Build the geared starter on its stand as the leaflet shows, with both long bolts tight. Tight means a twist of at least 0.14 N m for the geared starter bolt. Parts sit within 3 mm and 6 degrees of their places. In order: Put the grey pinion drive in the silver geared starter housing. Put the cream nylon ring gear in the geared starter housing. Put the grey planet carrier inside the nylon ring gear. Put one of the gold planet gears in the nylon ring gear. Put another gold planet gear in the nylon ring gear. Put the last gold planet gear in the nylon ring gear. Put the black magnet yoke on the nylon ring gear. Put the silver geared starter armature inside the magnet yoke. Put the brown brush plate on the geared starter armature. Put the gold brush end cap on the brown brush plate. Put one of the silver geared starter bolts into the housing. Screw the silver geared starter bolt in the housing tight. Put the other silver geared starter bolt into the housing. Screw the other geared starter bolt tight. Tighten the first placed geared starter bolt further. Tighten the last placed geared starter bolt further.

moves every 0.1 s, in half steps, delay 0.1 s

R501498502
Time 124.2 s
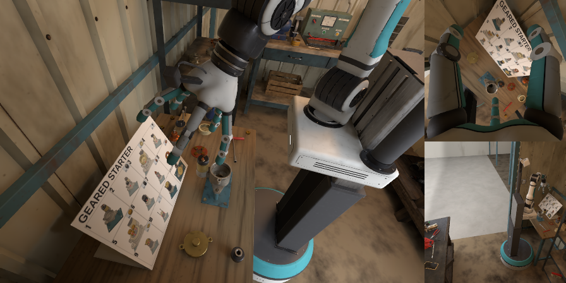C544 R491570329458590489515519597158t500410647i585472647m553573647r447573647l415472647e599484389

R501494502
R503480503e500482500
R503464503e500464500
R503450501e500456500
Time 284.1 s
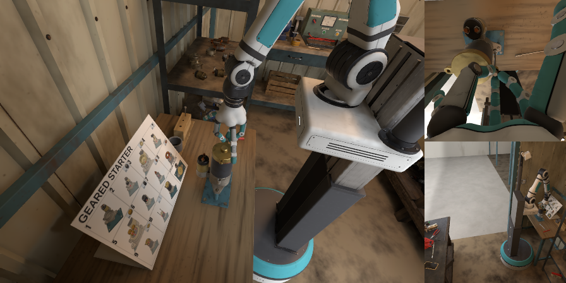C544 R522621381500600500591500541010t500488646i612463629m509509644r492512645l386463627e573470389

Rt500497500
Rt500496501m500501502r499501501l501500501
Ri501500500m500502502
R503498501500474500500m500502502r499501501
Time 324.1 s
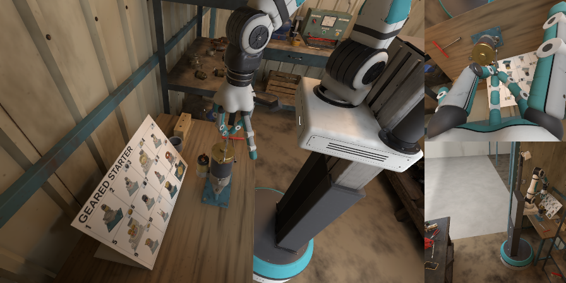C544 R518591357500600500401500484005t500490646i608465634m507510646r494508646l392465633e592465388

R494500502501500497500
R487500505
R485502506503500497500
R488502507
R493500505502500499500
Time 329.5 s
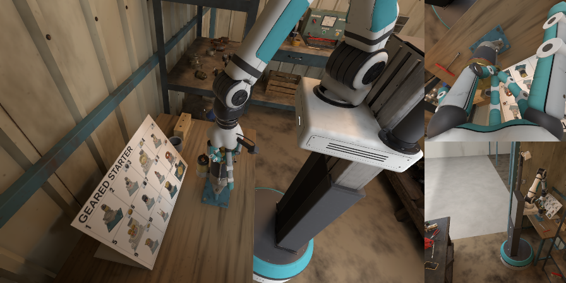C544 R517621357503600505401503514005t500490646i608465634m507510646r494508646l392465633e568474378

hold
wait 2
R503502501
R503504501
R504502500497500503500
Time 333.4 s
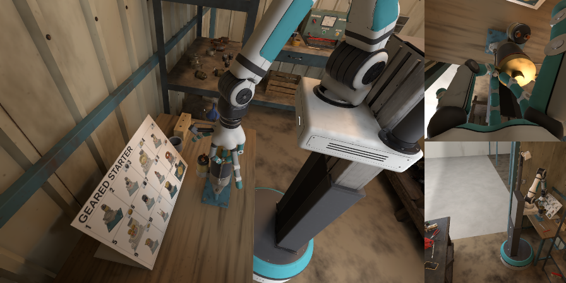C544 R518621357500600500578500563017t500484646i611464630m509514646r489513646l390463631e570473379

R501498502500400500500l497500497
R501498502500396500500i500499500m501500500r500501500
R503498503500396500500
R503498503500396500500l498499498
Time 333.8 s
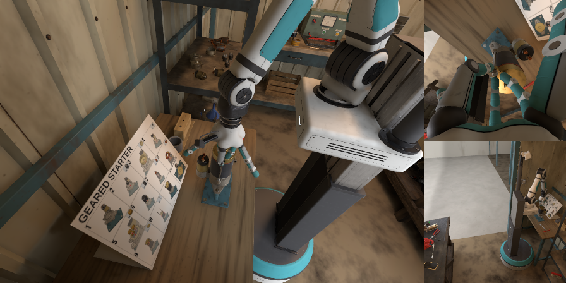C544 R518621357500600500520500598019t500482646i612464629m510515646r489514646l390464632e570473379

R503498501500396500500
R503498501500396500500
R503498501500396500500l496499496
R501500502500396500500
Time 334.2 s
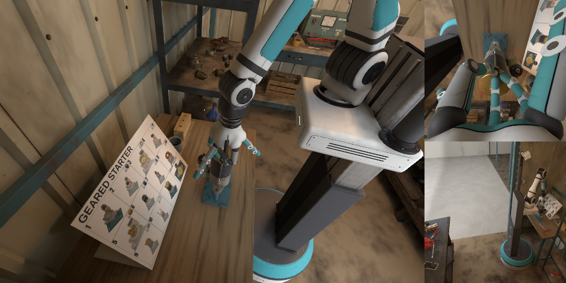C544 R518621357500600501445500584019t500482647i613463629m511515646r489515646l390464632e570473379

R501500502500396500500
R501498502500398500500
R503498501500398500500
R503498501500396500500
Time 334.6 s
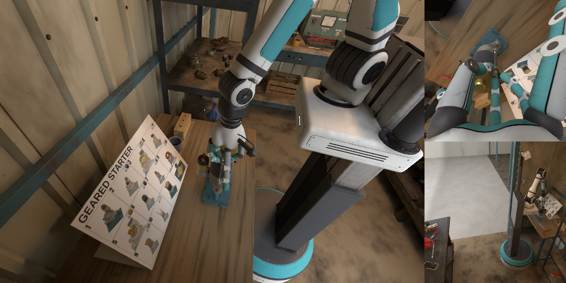C544 R518621357500600500402500521019t500482647i613463629m511515646r489515646l389464631e570473379

R503498501500396500500
R503498501500396500500
R503498501500396500500
R501498502500396500500
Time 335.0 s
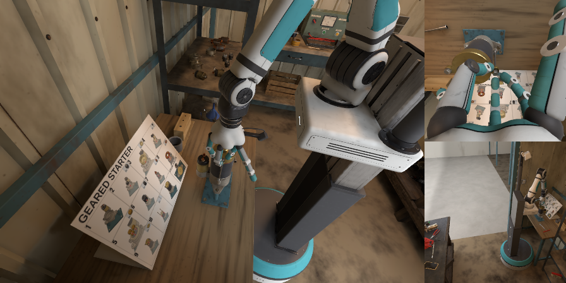C544 R518621357500600500416500446020t500482647i613463629m511515646r489515646l389464631e570473379

R501498502500396500500
R503498503500396500500
R503498503500396500500
R503498501500396500500
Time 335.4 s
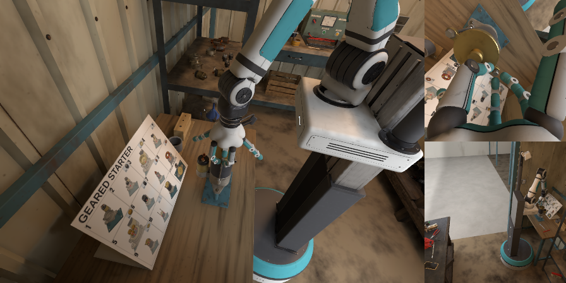C544 R518621357500600500478500402020t500482647i613463629m511515646r489515646l389464631e570473379

R503500501500396500500
R503500501500396500500
R501498502500396500500
R501498502500396500500
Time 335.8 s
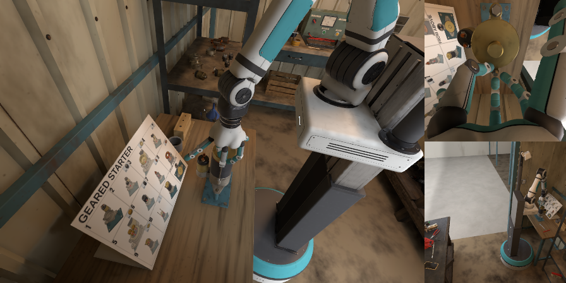C544 R518621357501600500553500415020t500482647i613463629m511515646r489515646l389464631e570473379

R503498501500396500500
R503498501498398501500
R503498503498398501500
R503500503501424502500
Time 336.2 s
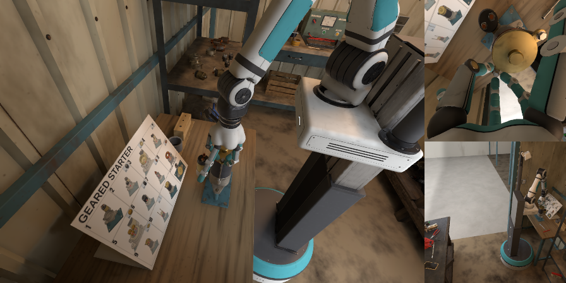C544 R518621357501600500597499477020t500482647i613463629m511515646r489515646l389464631e570473379

R503500501501464502500
R503500501
hold
hold
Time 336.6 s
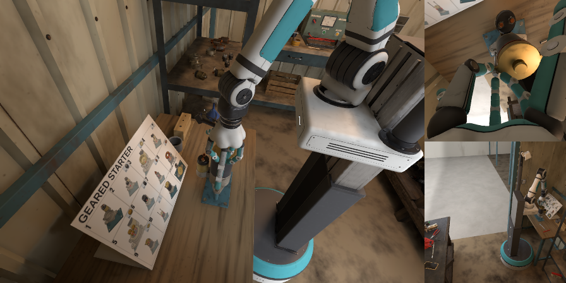C544 R518621357500600500599500512019t500482647i613463629m510514646r489515646l389464631e570473379

Rt500501500i502500498r501499500l497499497
Rt500508499i503500497r504494497
Rt500509497m498497500r505493496
Rt500510496i501500499m496494497r505493496
Rt500511495i499500500r505493495l497499497
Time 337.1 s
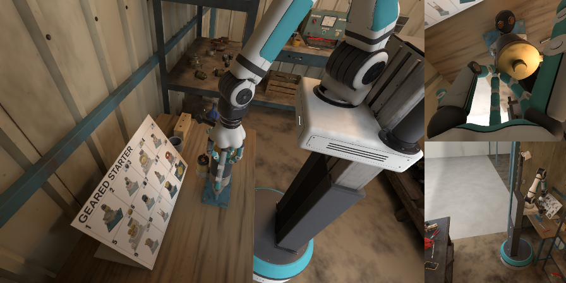C544 R518621357500600500599500512012t500488646i615463627m510514646r492511644l389464631e570473379

hold
Rt500509496i498500501
Ri499500501l497499497
hold
Rl497499497
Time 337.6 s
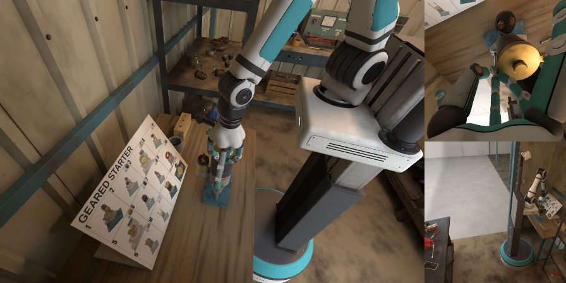C544 R518621357500600500599500512007t500490646i612464629m508510644r493510644l387463629e570473379

Rl497499497
hold
hold
R503500501500544500500
R503500501500586500500
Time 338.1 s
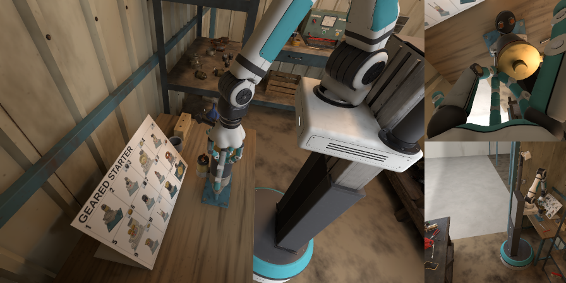C544 R518621357500600500599500512007t500490646i612464629m508510644r493510644l383462625e570473379

R503498501500602500500
R503500503500604500500
R504500500500604500500
R504498500498604501500
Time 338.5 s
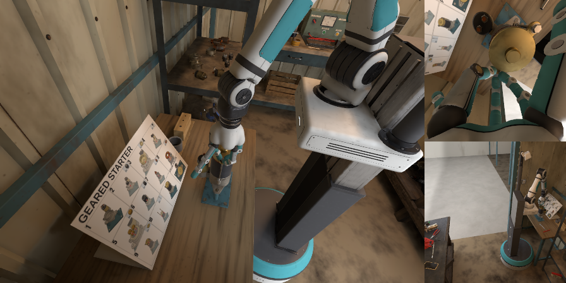C544 R517621357500600500583500445007t500491646i612463629m509510644r494511644l383462625e569473379

R503500501498604501500
R503500501499604498500
R504498500499604498500
R502500499500604500500
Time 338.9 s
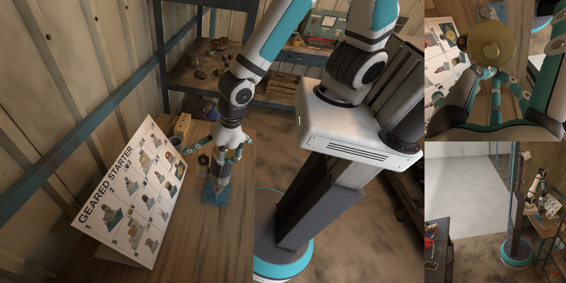C544 R518621357500600500520500402007t500491646i612463629m509510644r494511644l383462625e569473379

R502500499500604500500
R502498499498604501500l498499497
R502500499498604501500
R500500500500604500500l497499497
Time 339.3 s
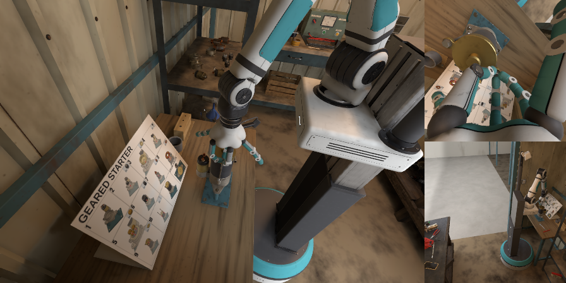C544 R518621357500600500445500416007t500491646i612463629m509510644r494511644l383462625e570473379

R499498498500604500500l497499497
R499498498501604502500
R500500500499604503500
R498498501498604501500
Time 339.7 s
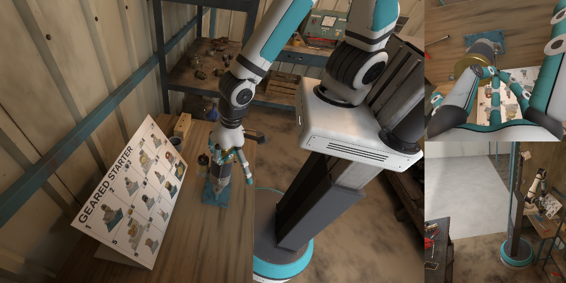C544 R518621357500600501402500479007t500491646i612463629m509510644r494511644l382462623e570473379

R498498501498604501500
R498500501501604502500
R498498501501604502500
R498498501498604501500
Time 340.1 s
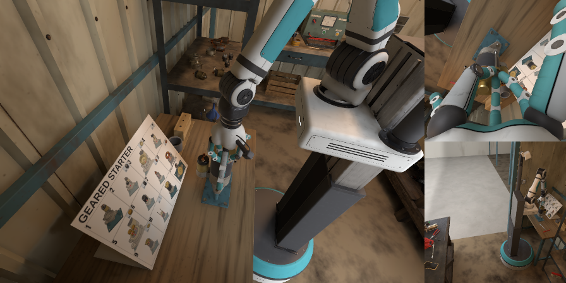C544 R518621357500600501416500554007t500491646i612463629m509510644r494511644l381461623e570473378

R499498503498604501500
R499498503500604500500
R499498503501602502500
R499500503501602502500
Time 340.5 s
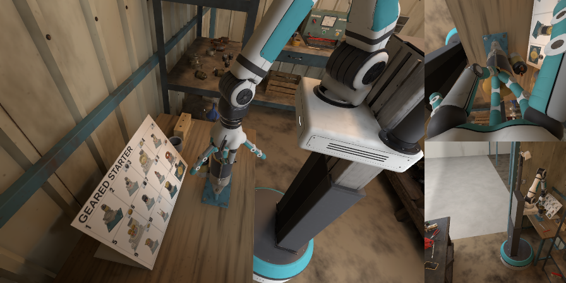C544 R518621356501600500479500598007t500491646i612463629m509510644r494510643l381461623e570473379

R499500503500604500500
R500498504500604500500
R500498504500604500500
R502500504500578500500
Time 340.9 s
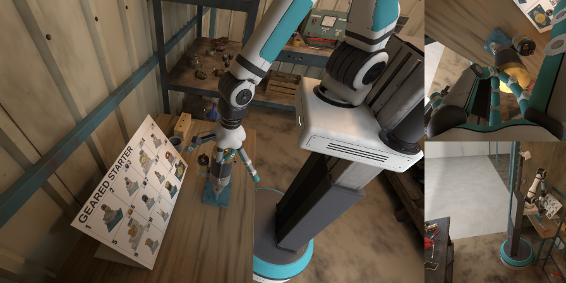C544 R518621356501600500553500585007t500491646i612463629m509510644r493510643l381461623e569473379

R502500504500536500500
hold
hold
R502496504t500506497m498499499r503496497
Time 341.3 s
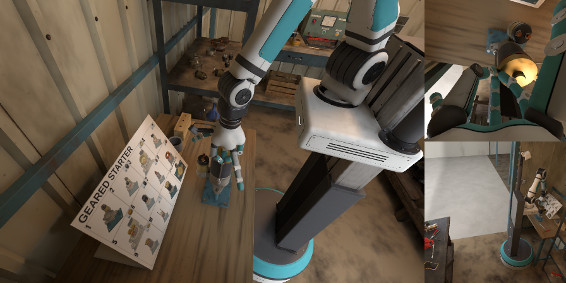C544 R518621356501600500580500561007t500491646i612463629m509510644r493510644l381461623e569473379

Rt500502499m499500500r501499499
Rt500499500m500501500r500501500
Rm501501500
Rm501501500r500501500
Rt500499499m501501500r499501500
Rt500498499m501502500r499502500
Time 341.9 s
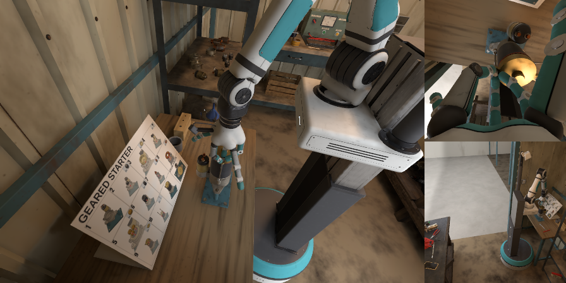C544 R518621357501600500579499561011t500488646i612463629m510511644r492512644l381461623e570473379

Rm501501500
Rm500500501r499501500
Rt500496501i501500500m500501501r498501501l503501503
R503498501501492502500t500496501m500501501r498501502l504501505
R503498501501456502500m500502501l504501505
R503498501500418500500t500498500l503501504
R503498501500400500500t500499500
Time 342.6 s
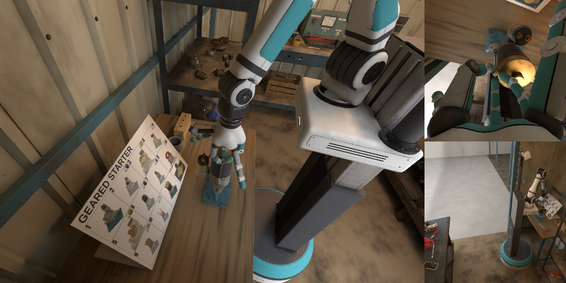C544 R518621357500600501570500571017t500483646i613463629m510513646r489514646l384462626e570473379

R501498502500396500500r500500501
R502498504500396500500
R503498503500396500500
R503498501500396500500
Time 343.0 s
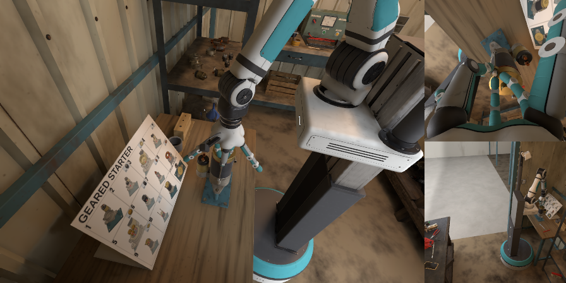C544 R518621357500600501501499600019t500482646i613463629m510514646r489514647l387463629e570473379

R503498501500396500500
R501498502500396500500
R501498502500396500500
R503498501500396500500
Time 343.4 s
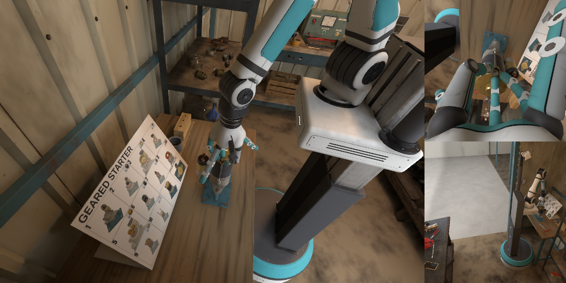C544 R518621357500600501430499572019t500482646i613463629m510514646r489514647l388463630e570473379

R503498501500396500500
R503498501500396500500
R501498502500398500500
R501498502500398500500
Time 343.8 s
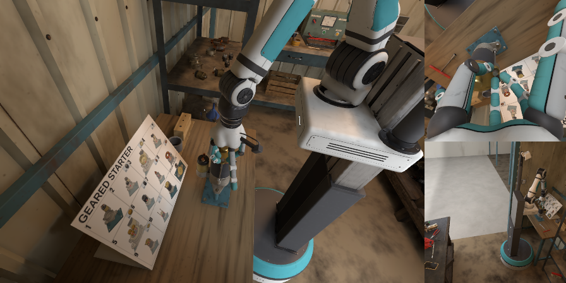C544 R518621357499600500400499501019t500482646i613463629m510514646r489514647l388463630e570473379

R503498501500396500500
R503500501500396500500
R503500501500396500500
R503498501500396500500
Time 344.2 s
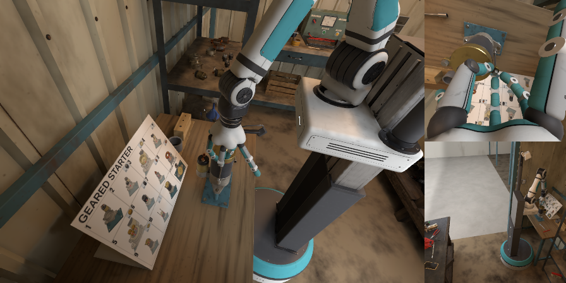C544 R518621357500600500428500431019t500482646i613463629m510514646r489514647l388463630e570473379

R503498501500396500500
R502498504500396500500
R502498504500396500500
R503498501501396502500
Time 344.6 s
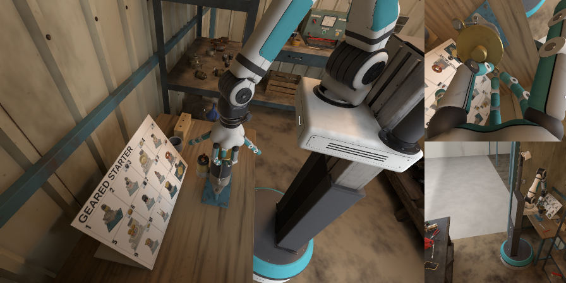C544 R518621357500600500497500400019t500482646i613463629m510514646r489514647l388463630e570473379

R503498501501396502500
R503498501500396500500
R503498501500396500500
R503498501500396500500
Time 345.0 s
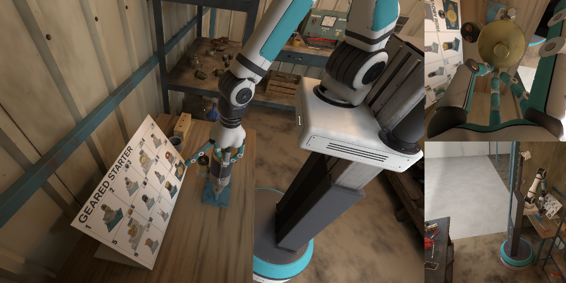C544 R518621357500600500569500427019t500482646i613463629m510514646r489514647l388463630e570473379

R503498501500398500500
R501498502500398500500
R503500503500424500500
R503502503500464500500
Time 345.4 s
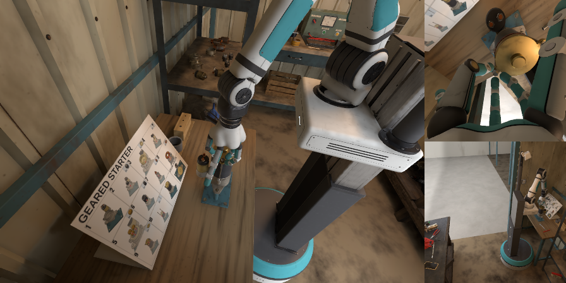C544 R518621357501600500600499496019t500482646i613463629m510514646r489514647l388463630e570473379

R503504501
hold
Rm501501501
hold
Rt500502500i503499497m500500501r501499500l497499497
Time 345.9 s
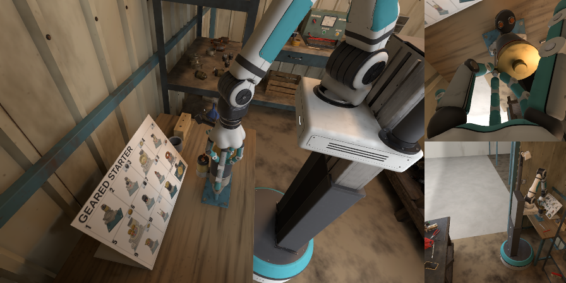C544 R518621357501600501599499512019t500482646i613463629m510514646r489514647l388463630e569474378

Rt500508499r505493496
Rt500509497m498497500
Rt500510496i503499497m495493496r505493496l497499497
Rt500511495r505494495l497499497
Ri503499497
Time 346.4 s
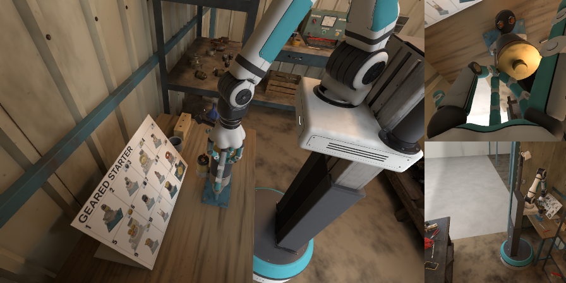C544 R518622357501600501599499512007t500489645i616462626m508510645r493510644l384462626e569474378

R503498503m497496497r505493495l497499497
Rt500508496m496496497
hold
Ri499500500l501500500
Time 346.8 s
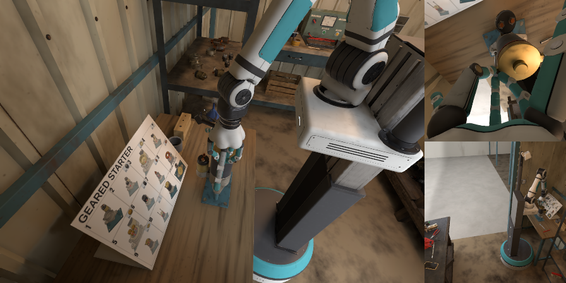C544 R518621357500600500599499512007t500490646i618462623m508510645r493510644l382462623e569474378

Rt500509495i499500501m496495496l501500501
hold
hold
R503500503500544500500
R503500503500588500500
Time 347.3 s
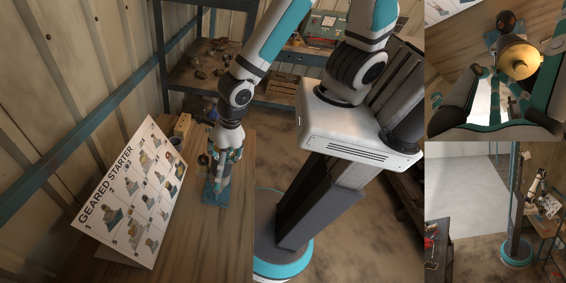C544 R518621357500600500600500508007t500490646i618462624m507510644r493510644l382461624e569474379

R503498501500602500500
R503498501500604500500
R503500501500604500500
R503500501500604500500
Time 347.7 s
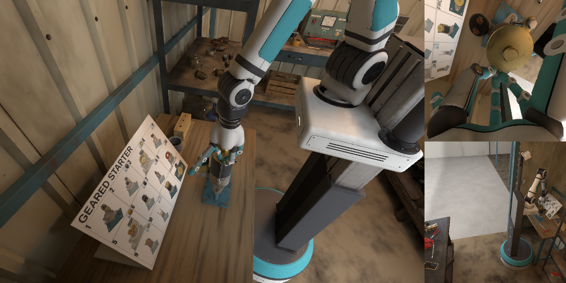C544 R517621357500600500571500429007t500490646i618462624m508510644r494510644l382461624e569474379

R504500500500604500500l501501501
R505500502500604500500t500506497m494495496
R504500500500604500500l501501501
R504500500498604501500l502501502
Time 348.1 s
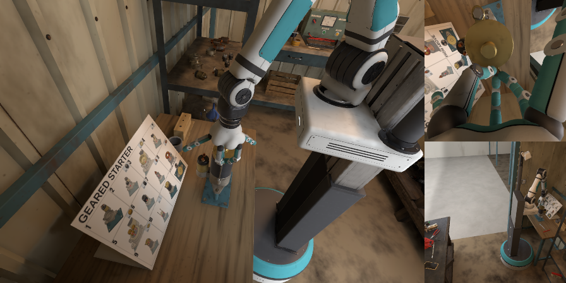C544 R518621357500600500510500401007t500490646i618462624m509509644r495510644l384462625e569473379

R503502501498604501500l502501502
R503502501500604500500l502500502
R502502499500604500500
R502502499498604501500
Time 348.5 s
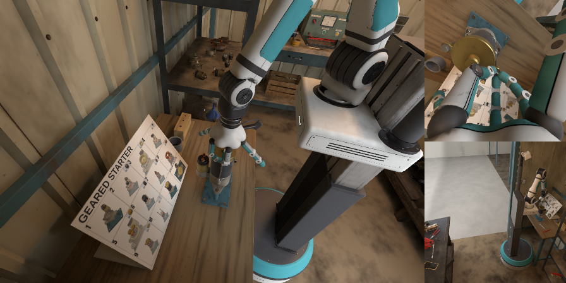C544 R518621357500600500437500422006t500490646i618462624m509509644r495510644l386463627e570473379

R502502499498604501500
R500502500498604501500
R500500500498604501500
R500500500498604501500
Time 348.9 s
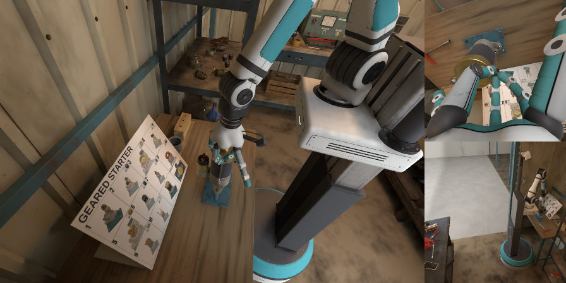C544 R518621357500600500401500489006t500490646i618462624m508509644r494510644l386463628e570473379

R500500500500604500500m495496496
R500500500500604500500m495495496
R500500500500604500500
R501500502499604503500
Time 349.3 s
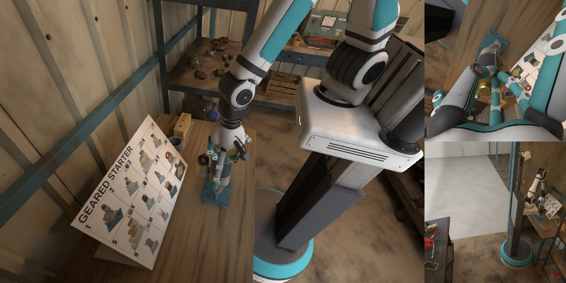C544 R518621357500600500422500562006t500490646i618462624m508508643r494510644l386463628e569473378

R501500502499604503500t500506497
R501500502500602500500
R499500503500604500500
R499500503500604500500
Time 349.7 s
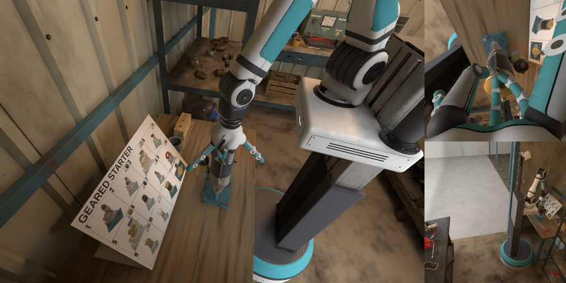C544 R518621357500600500488500599006t500489646i618462624m508508643r494510644l386463628e569473379

R501500502500604500500
R501500502500604500500
R501500502501602502500
R501500502501576502500
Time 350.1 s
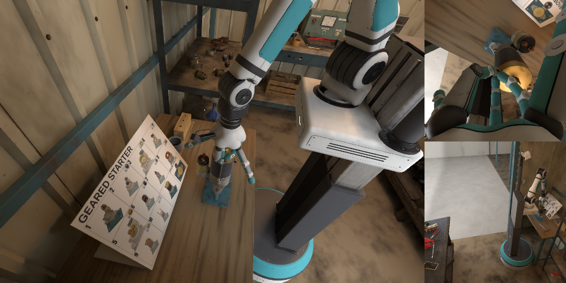C544 R518621357501600500561500579006t500489647i618462624m508508643r494510644l386463628e569474379

R501500502500536500500
hold
hold
R501496502t500504498m497497498r503495497
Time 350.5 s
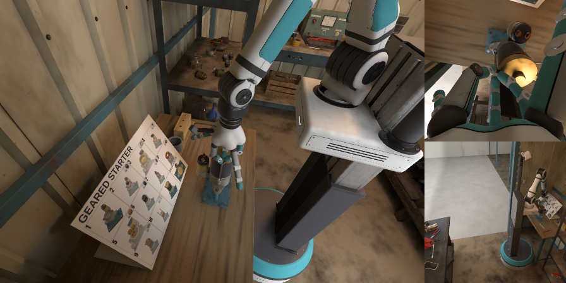C544 R518621357501600500580500561006t500489647i618462624m508508643r494510644l386463628e569474379

R501494502t500501499m499499499r501499499
Rt500499500m500501500r500501500
Rm501501500
Rt500499500m501501500r499501500
Rm501501500
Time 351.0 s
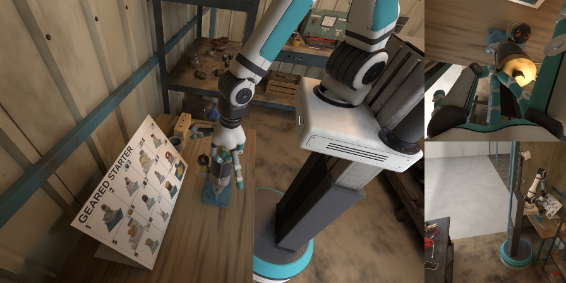C544 R518621357500600500579500561009t500488647i618462624m509509643r493511644l386463628e570473379

Rt500498500m502502501r498502500
Rm501501500r499502500
Rt500497500i499500501m500502501r499502501
Rt500496500i497501503m500503502r498502502l501500501
R503498501500492500500i497501504
R503498501500456500500i497501503m501503502
R502498504500418500500i498501502
